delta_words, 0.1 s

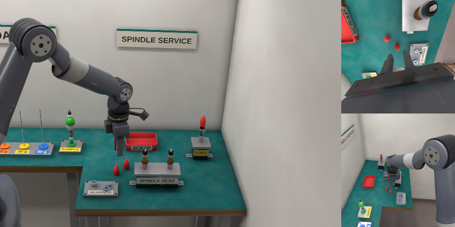R -131 814 1230, -1 100 -1, 32 -1 -95, 29. Base. Camera 921, 3 48 88, 100 -6 0

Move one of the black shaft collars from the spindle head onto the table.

R right 26 up 41 near 12 tipaway 0 B500500500
